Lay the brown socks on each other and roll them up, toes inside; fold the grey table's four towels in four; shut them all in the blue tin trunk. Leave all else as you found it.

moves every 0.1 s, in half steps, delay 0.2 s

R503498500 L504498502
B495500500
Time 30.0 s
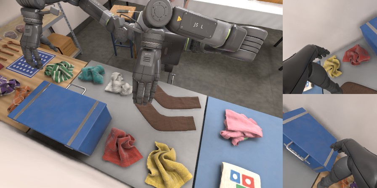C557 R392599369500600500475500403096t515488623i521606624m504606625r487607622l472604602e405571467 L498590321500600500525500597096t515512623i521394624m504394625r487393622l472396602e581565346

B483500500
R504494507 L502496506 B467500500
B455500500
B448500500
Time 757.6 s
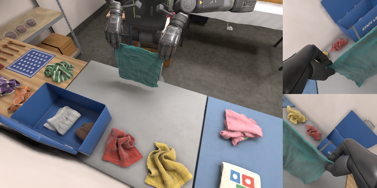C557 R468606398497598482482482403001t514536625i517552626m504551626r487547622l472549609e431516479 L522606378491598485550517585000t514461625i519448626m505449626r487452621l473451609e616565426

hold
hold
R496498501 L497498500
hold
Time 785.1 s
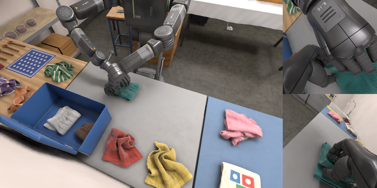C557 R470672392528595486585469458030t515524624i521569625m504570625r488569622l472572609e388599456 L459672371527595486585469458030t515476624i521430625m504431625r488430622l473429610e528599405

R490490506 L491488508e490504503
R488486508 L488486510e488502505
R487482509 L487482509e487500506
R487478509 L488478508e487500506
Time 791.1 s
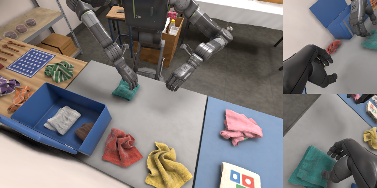C557 R479654377479597511587524457045t515517624i521577625m504577625r488577622l472579609e423567434 L538640360472593477572537558030t515476624i521430625m504431625r488430622l473429610e621625439

R498498501500500500500 L498496501
hold
hold
hold
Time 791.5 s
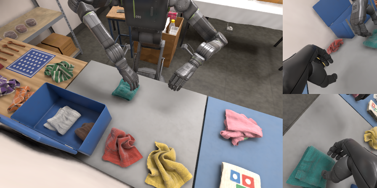C557 R480654376477597511587526457045t515517624i521577625m504577625r488577622l472579609e425568433 L541640361471593476570537561030t515476624i521430625m504431625r488430622l473429610e620630441

hold
R498498504 L497496503
R494498505 L494496502
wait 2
R498498501
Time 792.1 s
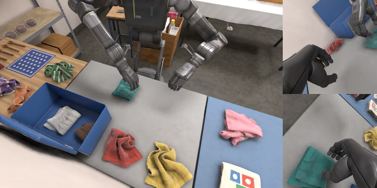C557 R480654376477597511587526457045t515517624i521577625m504577625r488577622l472579609e425568433 L540639361471593476570537560030t515476624i521430625m504431625r488430622l473429610e619630441

hold
Rl500501500
R500504503499500498500t500495500i500504500m500505500r500505500l501505500
R504512502497500497500
R507524502498500494500l500503500
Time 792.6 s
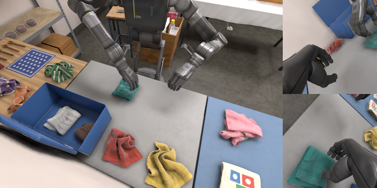C557 R479654376477597511587526457045t515517624i521577625m504577625r488577622l472580609e424568433 L540639361471593476570537560030t515476624i521430625m504431625r488430622l473429610e619630441

R511536501497498490500
R514546501494498487500i500501500
R517550501492500488500
R514546501494500490500
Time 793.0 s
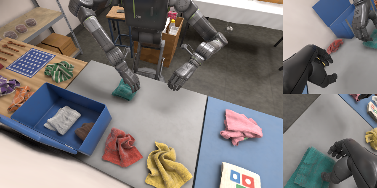C557 R482662376483598509588519457054t515512624i521581625m504581625r488582622l472584609e423574432 L540639361471593476570537560030t515476624i521430625m504431625r488430622l473429610e619630441

R511538501496500493500
R506528500498500494500
R503522503
R500518503
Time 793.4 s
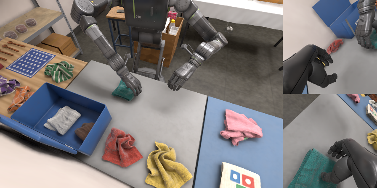C557 R484670375488599506589513457054t515512624i521581625m504581625r488582622l472584609e423579431 L540639361471593476570537560030t515476624i521430625m504431625r488430622l473429610e619630441

R500518503
R498514501
R498510501
R497506503
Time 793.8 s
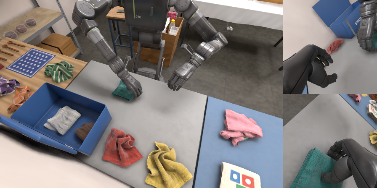C557 R485674375489599506589512457055t515512624i521581625m504581625r488582622l472584609e423583431 L540639361471593476570537560030t515476624i521430625m504431625r488430622l473429610e619630441

hold
hold
Rt500501500r500497500l500498500
R495500504500500503500t500506500i500497500m500499500r500494500l500494500
R494500505t500502500i500498500m500498500r500498500l500498500
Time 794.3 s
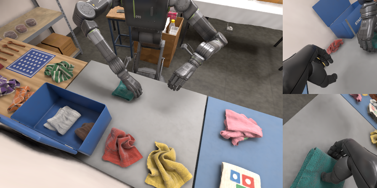C557 R485675375489599505589512457055t515512624i521581625m504581625r488582622l472584609e423584431 L540639361471593476570537560030t515476624i521430625m504431625r488430622l473429610e619630441

R494500505501500502500t500503500i500498500m500499500r500496499l500497500
R494500505501500502500t501512499i500494500m500496500l500497500
R493500504503500503500t500504500i500495500m500495500r500496500l500496500
R494500505t500504500i500495500m500495500
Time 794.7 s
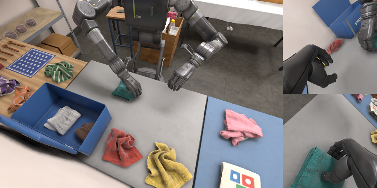C557 R484675376487599506589514457049t515515624i521579625m504580625r488577621l472579609e424583431 L540639361471593476570537560030t515476624i521430625m504431625r488430622l473429610e619630441

R495500504500500503500t500503500i500496500m500495500r500497500l500497500
R494500505501500504500t500502500i500499500m500499500r500496500l500496500
R493500504t501513498i500493499m500497499r500495500l500495500
R493500504503500503500t502523494i499488497m500494498r500496500
